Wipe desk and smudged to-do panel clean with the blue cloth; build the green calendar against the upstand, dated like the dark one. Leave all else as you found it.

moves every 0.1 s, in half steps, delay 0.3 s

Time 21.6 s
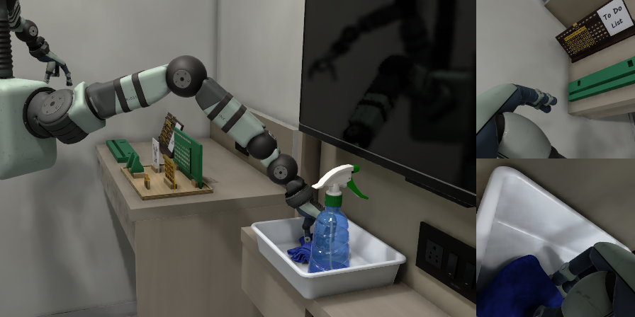C514 R551624545500600500597500477014t512513605i518540605m502540606r489539603e471531553 L347558714500600501446501416081t513511603i520411604m505411605r492467556e341489631

L554532448502528499500t500492501i500511501m500508500e511500480
L567540438502534499500t500490501i500511500m500510500e501496478
L573544433501536497500t500489500i500511500m500511500e491494480
L574546430501536497500t500489500i500511500m500512500e487494486
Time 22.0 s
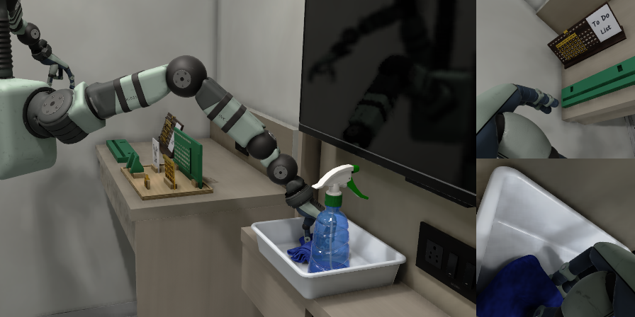C514 R551624545500600500597500477014t512513605i518540605m502540606r489539603e471531553 L352560710501600501439501421080t513507604i520417605m505414605r492466556e342489630

L572546431501538497500t500489500i500511500m500512500e482492495
L572546431504538498500t500489500i500511500m500512500e484494503
L575546432504538498500t500489500i500510500m500512500e484496514
L575544432501538497500t500489500i500505500m500507500e483496525
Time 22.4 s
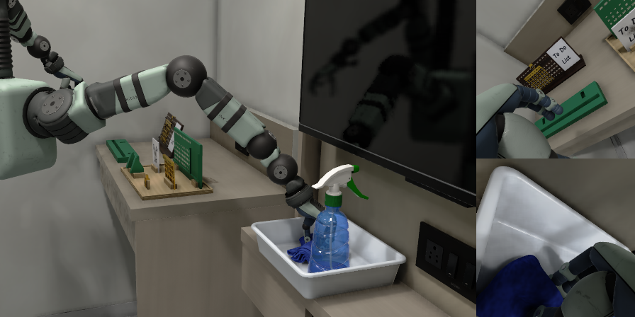C514 R551624544500600500597500477014t512513605i518540605m502540606r489539603e471531553 L368570696502600502421503439054t513495605i520430605m505427605r492466556e341488625

L575544432501538497500t500495500i500504500m500505500e485500540
L574544430501538497500t500497500m500503500e493504544
L576546430502538499500t500498499i500503499e506512548
L575544432504538498500t501489497i500506498m500506498r500500498e524520544
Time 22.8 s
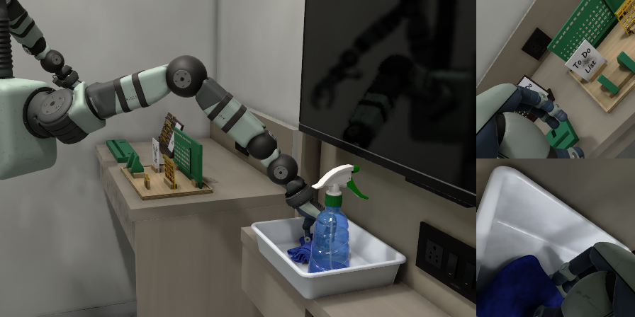C514 R551624544500600500597500477014t512513605i518540605m502540606r489539603e471531553 L384580682504600503407505464030t513482605i520441606m505439605r492466556e337487627

L575544432503538497500t500499500i501500500m500501500r500500499e534526542
L574544430501538497500t500494499i500502500m500503499e541530543
L573544433501536497500t499504501i500497501m500498501r500500501e541536548
L569542437502534499500e545538539
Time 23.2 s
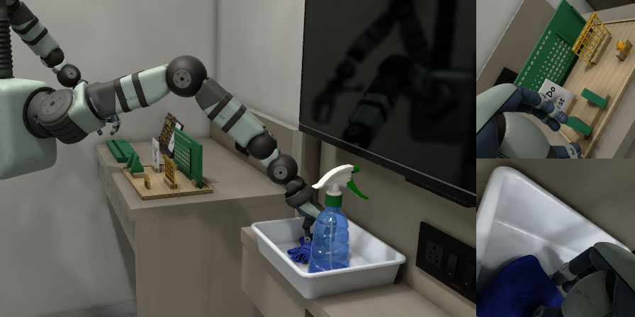C514 R551624544500600500597500477014t512513605i518540605m502540606r489539603e471531553 L400589668505600504401506490019t513476603i520445604m505444604r492466555e338489636

L556534447502528499500e539536529
L540524461501522497500e526528526
L519512479i500499500e512518519
Le504506509
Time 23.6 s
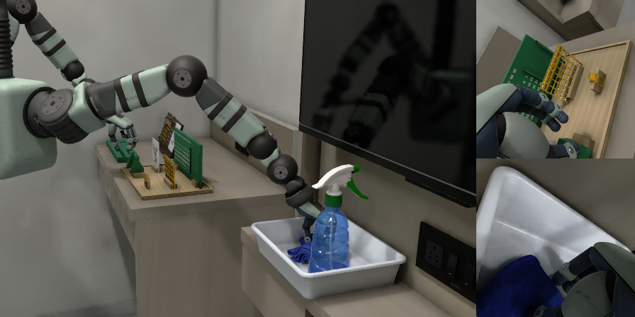C514 R551624545500600500597500477014t512513605i518540605m502540606r489539603e471531553 L416598655507600503401506516023t513478604i520443605m505443605r492466555e347496645

L499498498500500500500
hold
hold
hold
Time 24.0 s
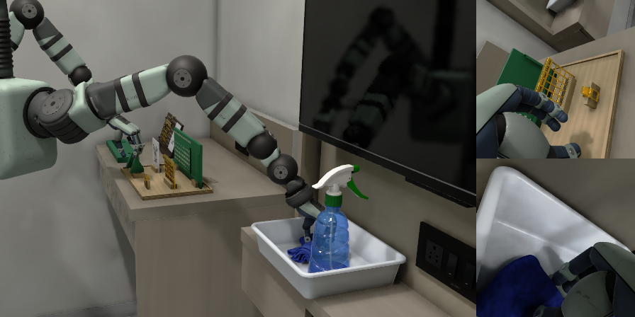C514 R551624544500600500597500477014t512513605i518540605m502540606r489539603e471531553 L420601651508600503403507523024t512479604i520442605m505442605r492466555e350500648

hold
L496498502
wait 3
L497510499
L498534501500498500500
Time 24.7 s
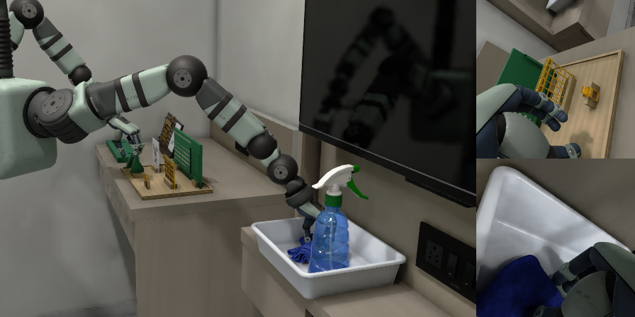C514 R551624544500600500597500477014t512513605i518540605m502540606r489539603e471531553 L420600651508600503403507523024t512479604i520442605m505442605r492466555e350500648

L498552501
L501556502
L500556500
L499550498
